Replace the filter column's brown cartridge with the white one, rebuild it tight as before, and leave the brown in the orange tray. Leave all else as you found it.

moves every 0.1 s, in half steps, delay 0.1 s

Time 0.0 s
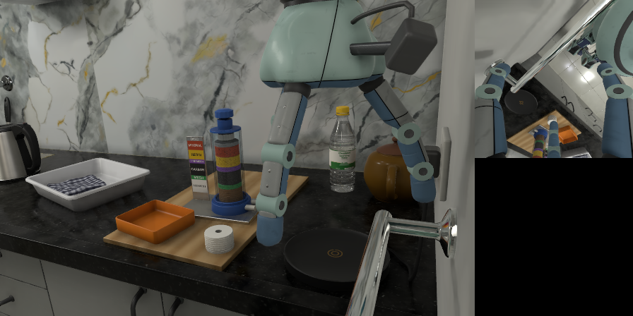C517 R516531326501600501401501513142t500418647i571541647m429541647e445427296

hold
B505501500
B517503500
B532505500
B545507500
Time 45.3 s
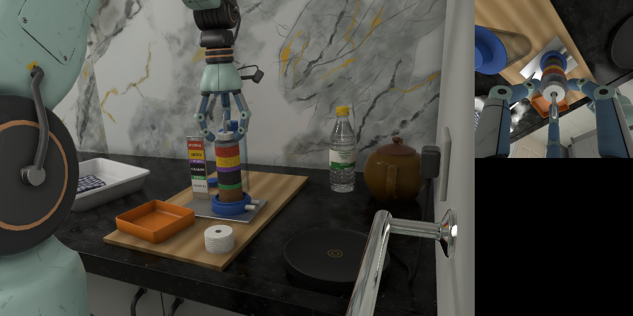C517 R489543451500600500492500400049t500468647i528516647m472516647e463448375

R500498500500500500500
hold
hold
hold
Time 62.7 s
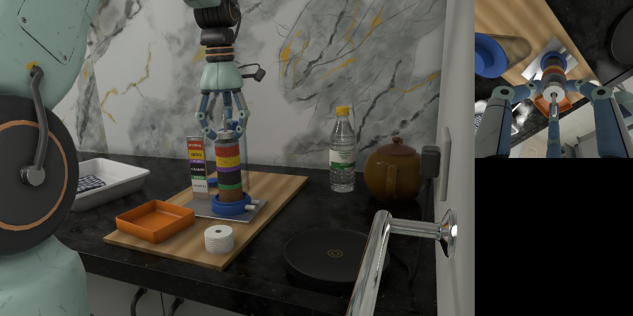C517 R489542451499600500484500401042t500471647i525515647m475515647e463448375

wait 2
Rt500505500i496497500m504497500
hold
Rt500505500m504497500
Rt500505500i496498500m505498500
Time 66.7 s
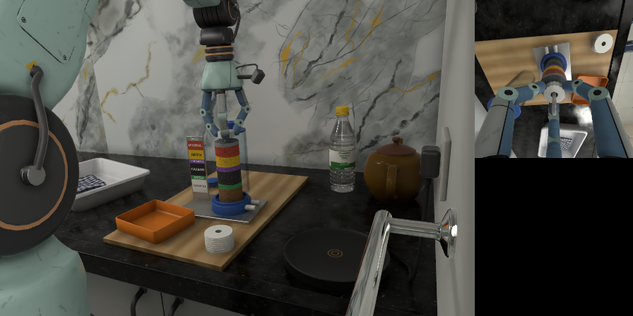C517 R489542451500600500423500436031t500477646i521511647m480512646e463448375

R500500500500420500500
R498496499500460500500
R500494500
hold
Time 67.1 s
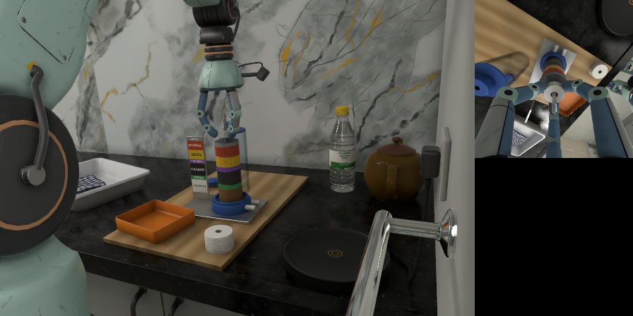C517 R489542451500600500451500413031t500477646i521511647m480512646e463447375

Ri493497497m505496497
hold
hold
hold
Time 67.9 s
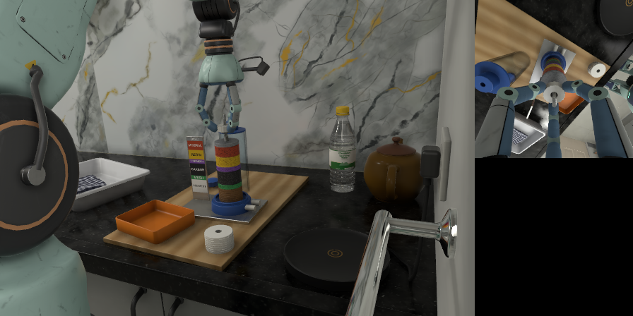C517 R489538451500600500451500413030t500477646i521512646m480511646e463447374

R499438497500504500500
R497450494500510500500
R489472475500520500500
R481494452500530500500
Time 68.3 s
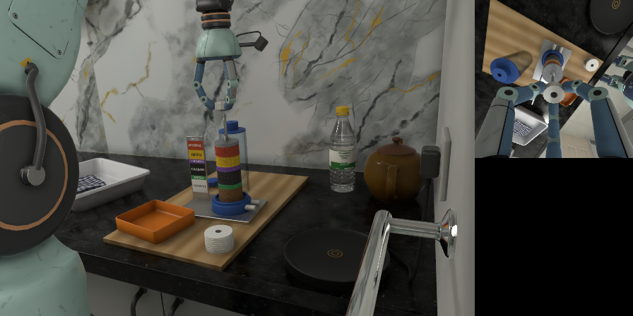C517 R488526450500600500446500416030t500477646i520511646m480511646e461444371

R477520440500538500500
R477542440500544500500
R481570450500552500500
R484590460498558499500
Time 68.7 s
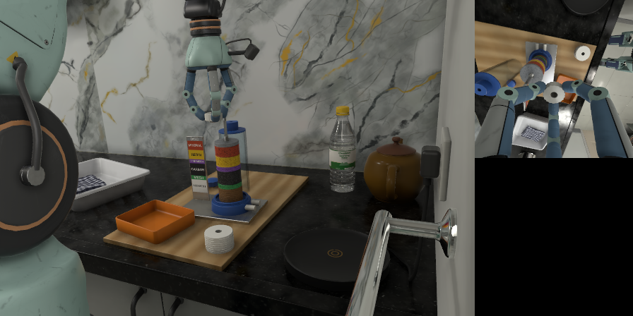C517 R483534436500600501420500441030t500477646i520511646m480511646e458437361

R488600470498560499500
R491600476500558500500
R493602480500558500500
R493604480500560500500
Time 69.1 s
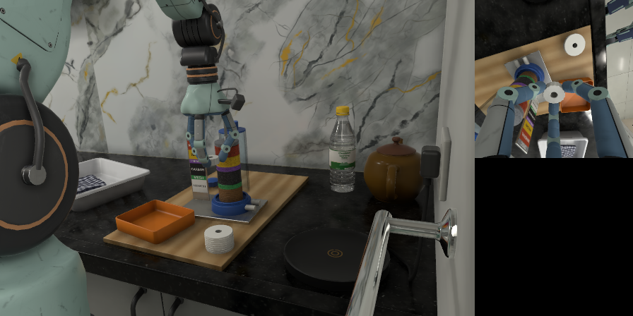C517 R481554431500600500403500476030t500477646i520511646m480511646e459439364

R492604482501560498500
R493598484501556498500
R495582488500544500500
R498568492500532500500
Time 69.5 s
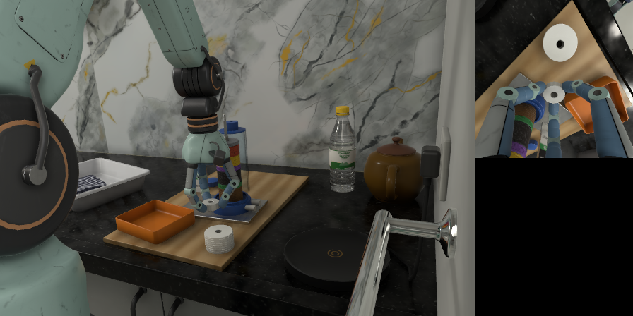C517 R479578427500600500403500522030t500477646i520511646m480511646e462448376

R500546496500516500500
R500526500
R500510500
hold
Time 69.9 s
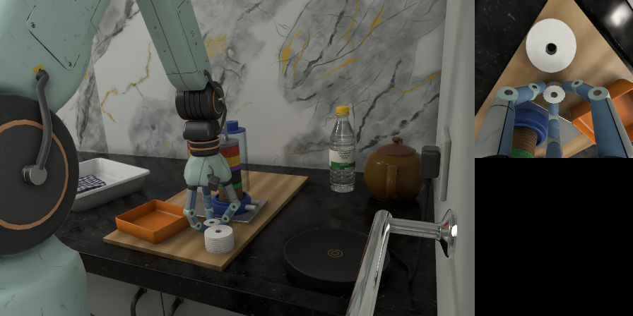C517 R479585427500600500404500529030t500477646i520511646m480511646e463452380

R500500500
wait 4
R500498500t500504498i495497498m505497498
Rt500500501i499500500m501500500
R500498500t500498500i502501500m498501500
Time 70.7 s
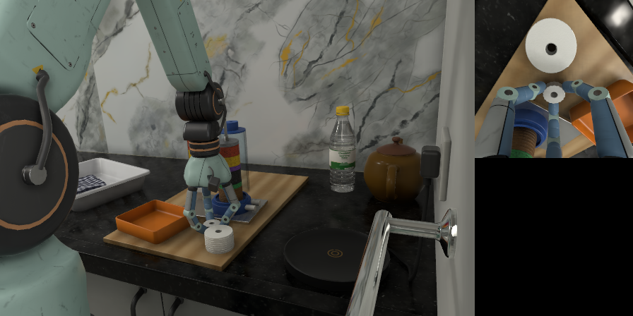C517 R479585427500600500404500529031t500476646i521512646m480511646e463452380

R500494500t500496500i503502500m496502500
R500482500t500489499i509505500m491506500
R503466499502502501500t500479500i518511500m482511500
R517448494505506507500i516509500
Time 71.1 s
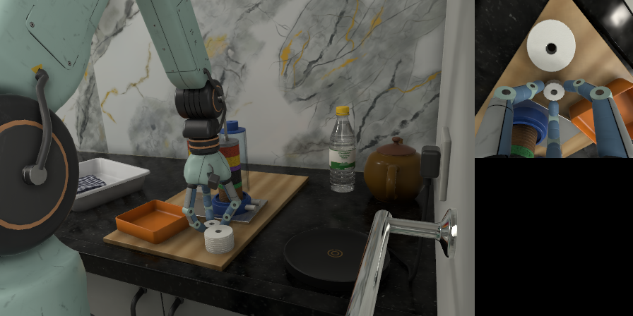C517 R479583427500600500404500529040t500472646i524514646m476513646e463451379

R539436488507508516500t500489500
R569444480509510521500
R590462481509512521500i501501500
R588474505509512521500
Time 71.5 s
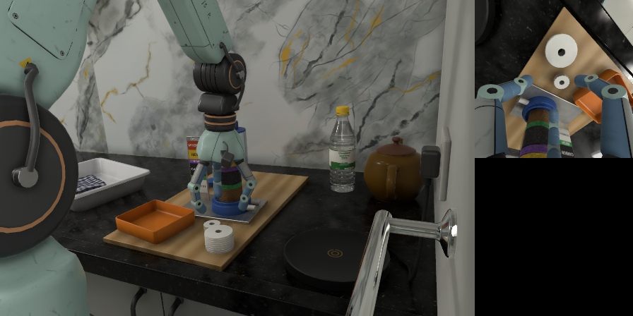C517 R488571424490599505407489534075t500454647i540522646m461523646e467445370

R570476534508512518500
R546480564508510518500
R526482582507510520500
R517488575504510516500
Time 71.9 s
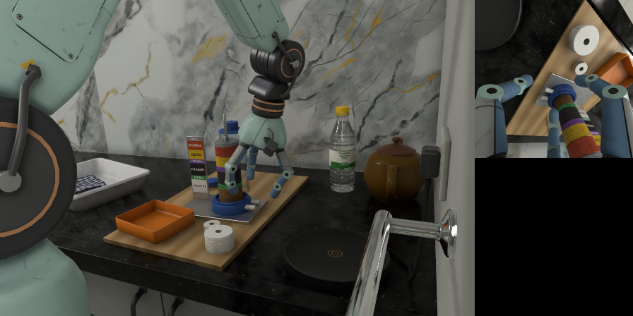C517 R503565431476596513413473541076t500454647i540523646m460523646e477449371

R510492550504506509500
R505496524504502505500
R500498507
hold
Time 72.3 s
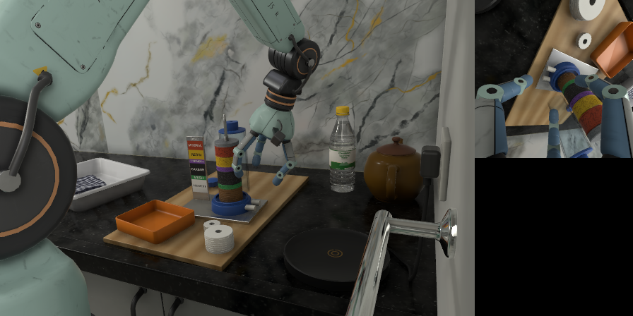C517 R505563442468593517417464544076t500454647i540523646m460523646e482455376

hold
Rt500509500
Rt500507501
Rt500507501
Rt500507500
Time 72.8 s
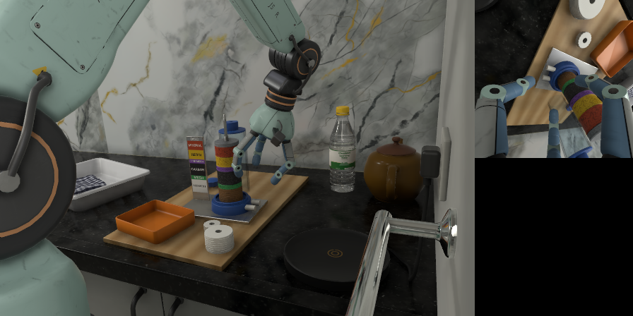C517 R505563443468593517417464544072t500460647i540523646m460523646e482455376

Rt500508500
Rt500509499
Rt500508499
Rt500507499
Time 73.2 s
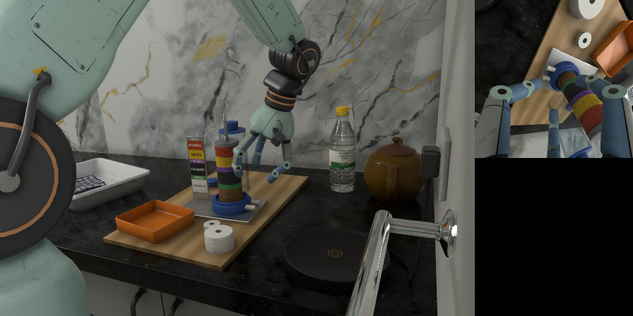C517 R505563443468593517417464544066t500468647i540523646m460523646e482455376

hold
hold
hold
R487502506
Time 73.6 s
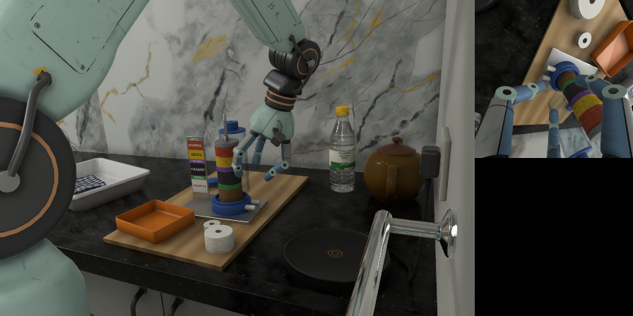C517 R505563442468593517417464544062t500475646i540523646m460523646e482455376

R471504513
R456504523
R452504527
R459506523
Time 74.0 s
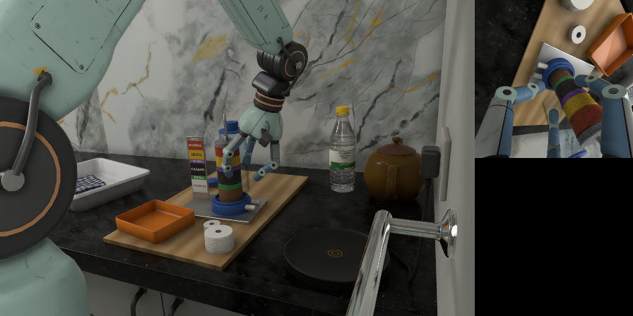C517 R498564446468593517417464544062t500475646i540523646m460523646e479455377

R473508514
R487504506
hold
R500500500
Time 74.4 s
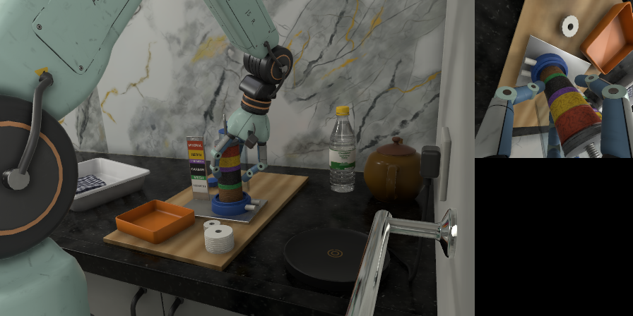C517 R493565449468593517417464544062t500475646i540523646m460523646e477455379

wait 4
Rt500502500i494497500m506497500
hold
Ri494497500
Ri495497500m505497500
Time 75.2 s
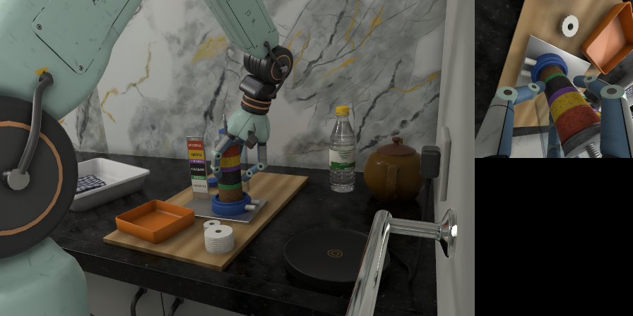C517 R493565449468593517418464544056t500477646i536521646m464521646e477455379

Ri495497500m505497500
Ri496497500
Ri495497500m505497500
Ri495497500
Ri494497500m506498500
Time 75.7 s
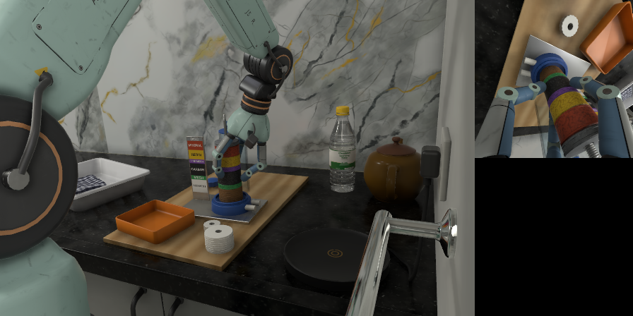C517 R493565449468593517418464544050t500477646i533518647m466519647e477455379

Ri493497499m507498500
Ri491497498m508498499
Rm510498498
R500500500
R500492500
R499480502
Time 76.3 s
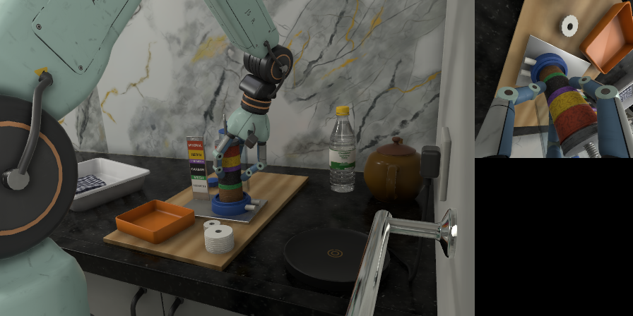C517 R493565449468593517418464544048t500477646i532517647m467518647e477455379

R499464502498500499500
R500448500498500496500
R500436500
R500430500
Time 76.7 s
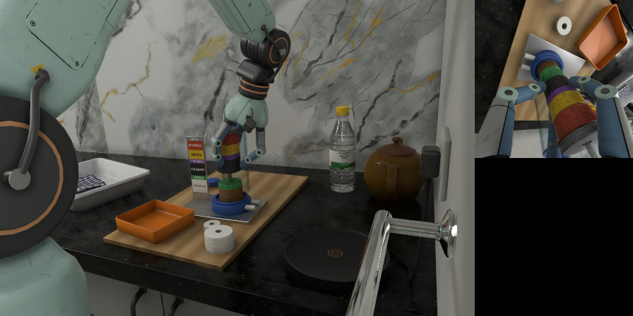C517 R493556449470594516417466544048t500477646i532516647m467518647e475452376

R502430501
R502432501
R500430500
R500430500
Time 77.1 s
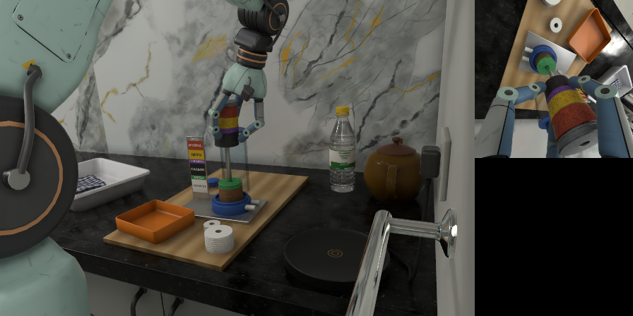C517 R493541449470594516417466544048t500477646i532516647m467518647e472447371

R500434500
R500440500
R502452501
R502466501
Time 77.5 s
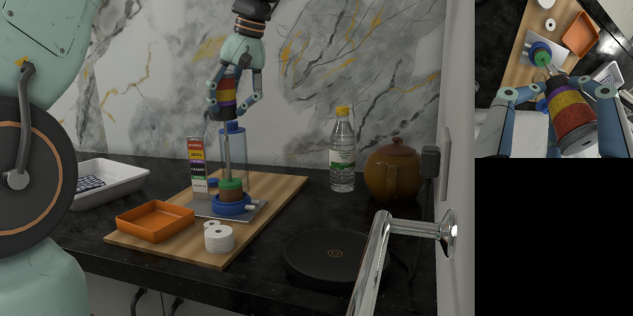C517 R493527449470594516417466544048t500477646i532516647m467518647e470444368

R500484500
hold
hold
hold
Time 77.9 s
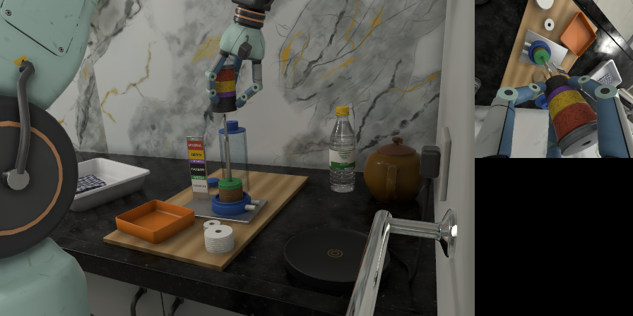C517 R493524449470594516417466544048t500477646i532516647m467518647e469443367

hold
R509492508
R520486517
R536488530
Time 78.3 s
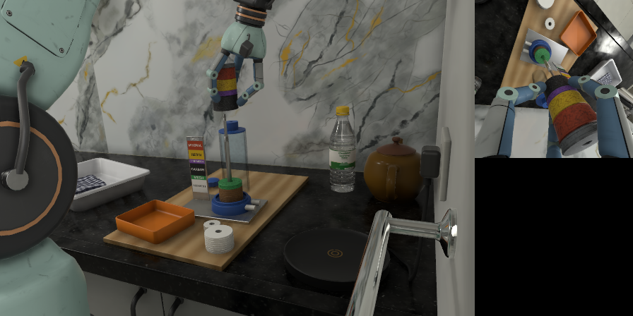C517 R494523450470594516417466544048t500477646i532516647m467518647e470444367

R549496540
R552520542
R549542540
R540570535
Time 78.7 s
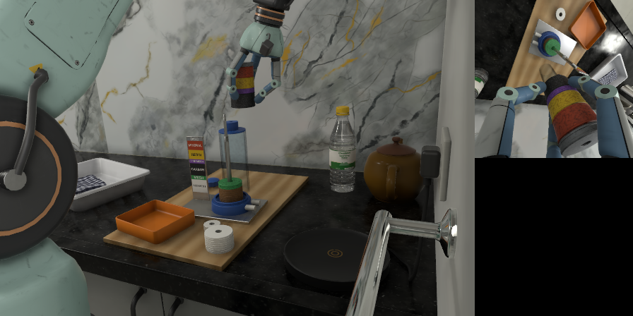C517 R504525458470594515417466544048t500477646i532516647m467518647e477452375

R532592528502502501500
R527606521
R523606516500500500500
R518608513500500500500
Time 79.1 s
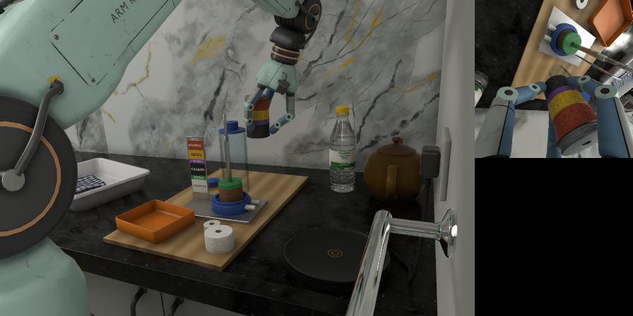C517 R512546464469594516417465545048t500477646i532516647m467518647e484464383

R515608514
R515606511
R513600510
R509580508
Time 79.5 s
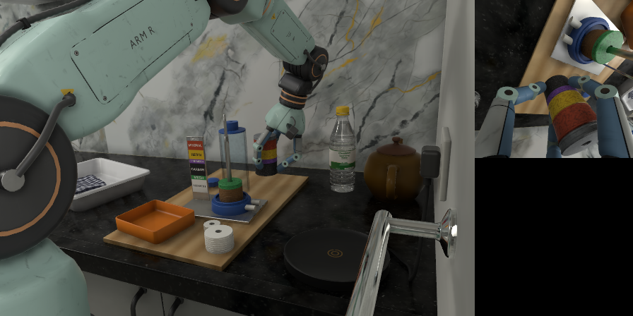C517 R515569467469594515418465545048t500477646i532516647m467518647e489478390

R505564503500500500500
R502540501
R500524500
R500512500
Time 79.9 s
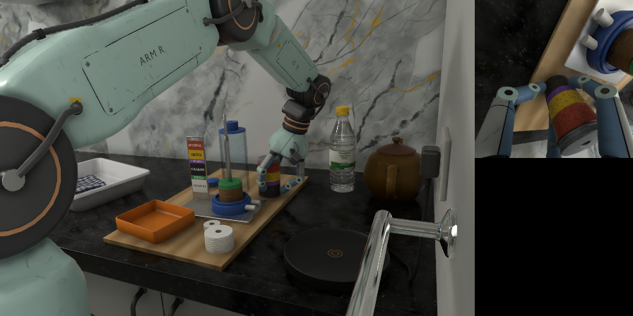C517 R516582468469594515418465545048t500477646i532516647m467518647e492487393

hold
hold
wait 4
Rt500498501i507504501m493504501
Ri508504501m492504501
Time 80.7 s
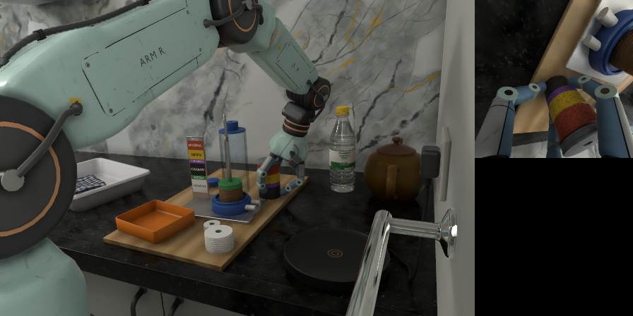C517 R516583468469594516418465545048t500477646i532516647m468518647e492487393

Ri508505501m492505501
Ri506504500m494503500
Ri503504499m497502499
Ri501503499m499501499
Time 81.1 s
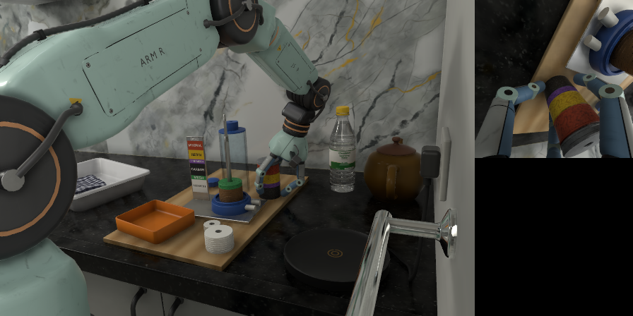C517 R516583468469594515418465545062t500475647i541521648m459523648e492488393

hold
Rm501500499
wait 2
R513498494
R525496485
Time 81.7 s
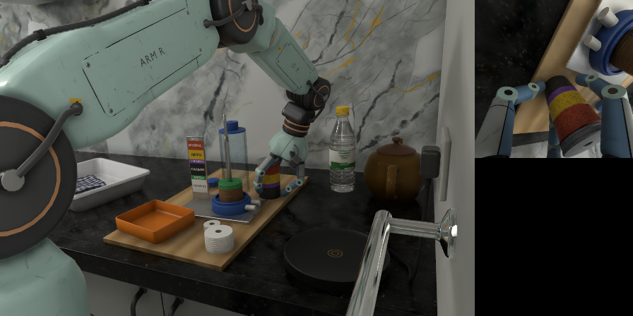C517 R516583468469594515417465545063t500475647i541523647m460523647e492488393

R535496476
R538492467
R533488443
R524484424502500501500
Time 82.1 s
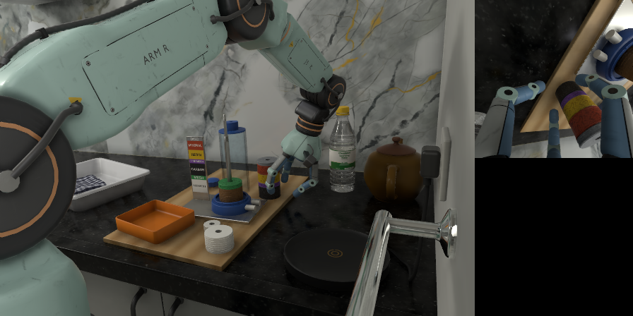C517 R524581462469594516418465545063t500475647i541523647m460523647e495486391

R508480419
R491480423
R465480445
R441480466
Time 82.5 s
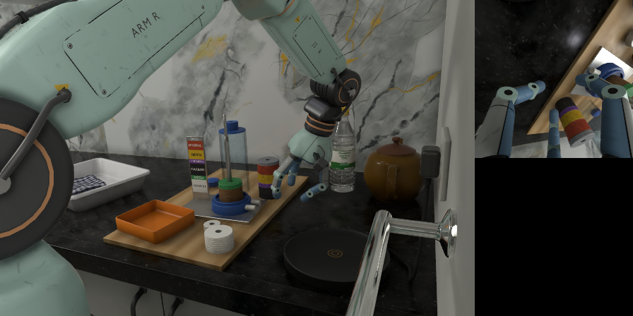C517 R524578445469593517418464544063t500475647i541523647m460523647e496473382

R427482486
R425484498
R440488504
R460492505502500501500
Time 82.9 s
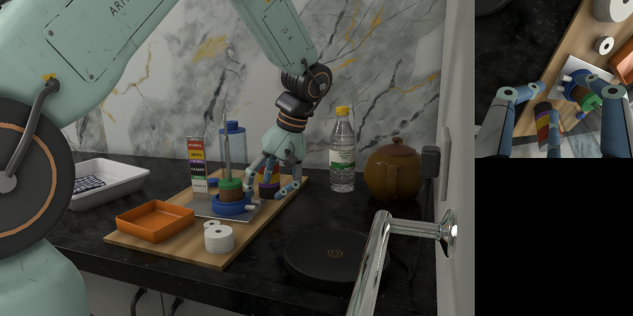C517 R509574442469594517418465544063t500475647i541523647m460523647e487462379

R480496502
hold
hold
hold
hold
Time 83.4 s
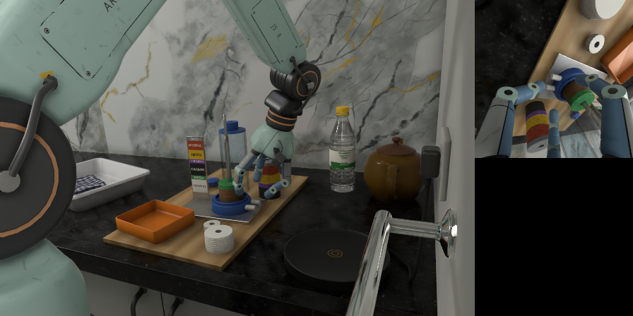C517 R505573442468593517418464544063t500475647i541523647m460523647e484460379

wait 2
R489502507
R472504516
R456504523
R450502526
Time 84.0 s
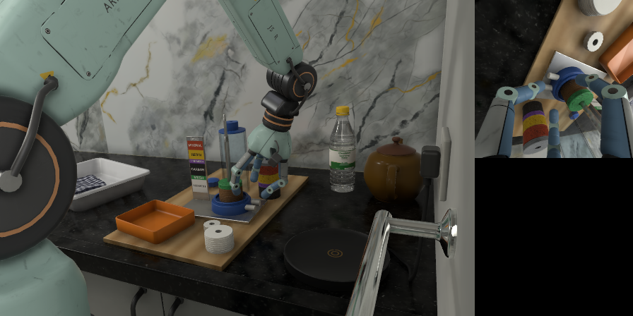C517 R502574444468593517418464544063t500475647i541523647m460523647e483460380

R459504523
R473508514
R487506506
hold
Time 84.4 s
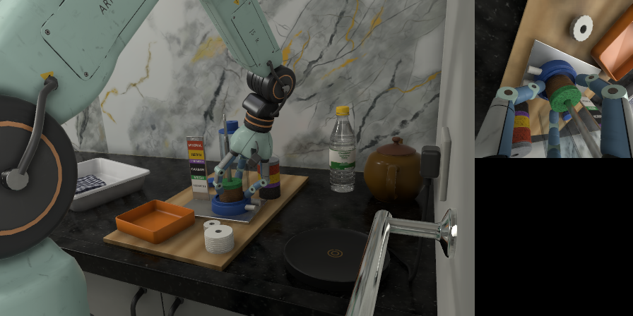C517 R494575449468593517418464544063t500475647i541523647m460523647e479460382

hold
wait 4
Rt500502500i492496500m506496500
hold
Rm506496500
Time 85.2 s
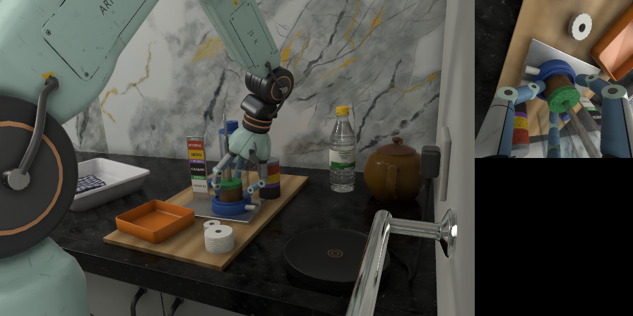C517 R493575449468593517418464544061t500476647i540523647m460523647e479460382

Ri493496500m506497500
Rm506497500
Ri495497499m506497500
Ri493496498m507497499
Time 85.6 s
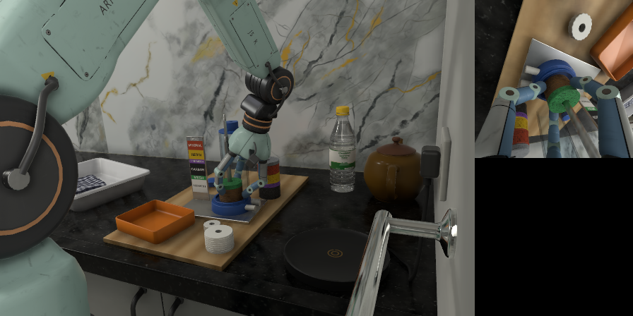C517 R493575449468593517418464544050t500477647i533519648m466519647e479460382

Ri492495498m508497499
Ri491496498m509496498
Rm509497498
Ri490498498
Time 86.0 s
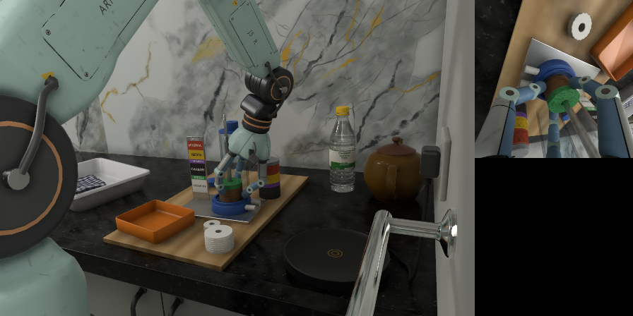C517 R493575449468593517418464544048t500477647i532517647m467518647e479460382

Ri490499498m510497498
hold
R500490500
R500478500
R500460500
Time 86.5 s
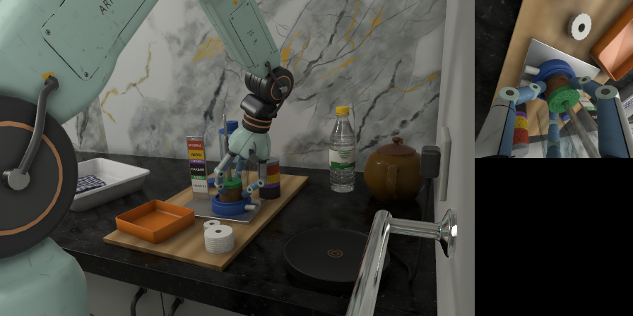C517 R493574449468593517418464544048t500477647i532518647m467518647e478460382

R502442501
R502424501
R502410501
R502406501
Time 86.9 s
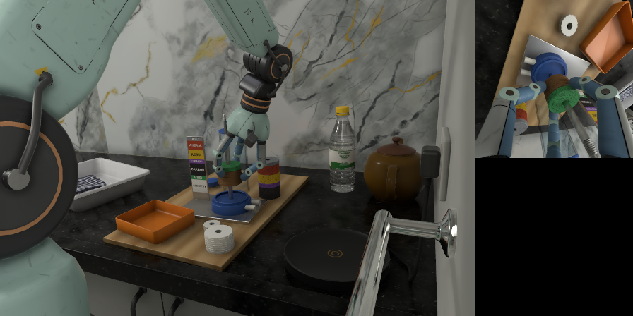C517 R493562449468593517418464544048t500477647i532518647m467518647e476454378

R502406501
R501404503
R502408501
R502414501499500502500
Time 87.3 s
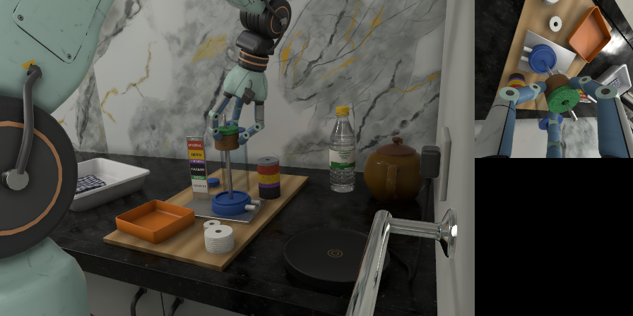C517 R493541449469593517418464544048t500477647i532518647m468518647e472447371

R500426500
R499446502
R499464502
R502482501
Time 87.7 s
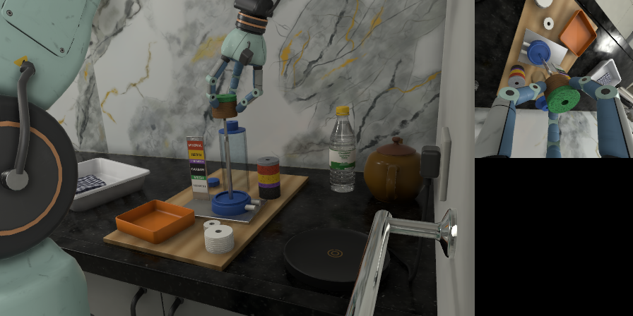C517 R493525449468593517418464544048t500477647i532518647m467517647e470444367

hold
hold
hold
hold
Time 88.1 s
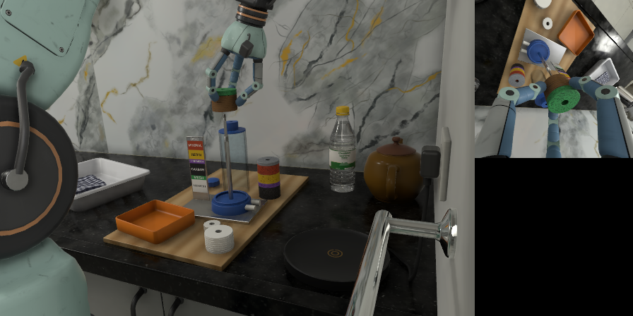C517 R493523449468593517418464544048t500477647i532518647m467517647e470444367

R489492498
R478484494500502500500
R459484488498504499500
R438490483498504499500
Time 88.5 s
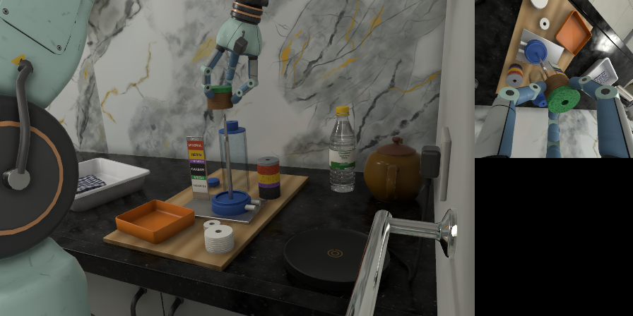C517 R490521448468593517418464545048t500477647i532518647m467517647e468442365

R423498478500504500500
R413508475500506500500
R415528476498508499500
R423552478498506499500
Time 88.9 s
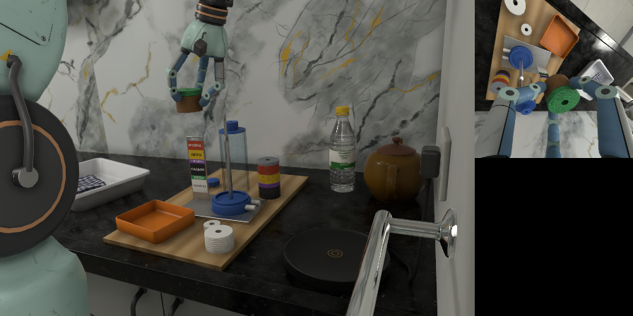C517 R473522444470594518420465549048t500477647i532518647m467517647e460436358

R435572481500506500500
R447584483500506500500
R457592487500506500500
R465596489500508500500
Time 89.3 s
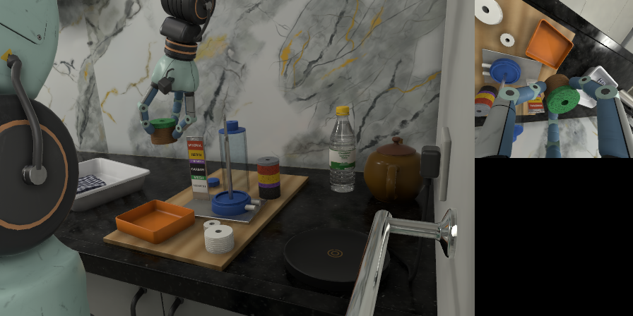C517 R459539440471594519422465553048t500477647i532518647m467517647e456435356

R468596491500508500500
R469594489500506500500
R476582490500506500500
R479568492
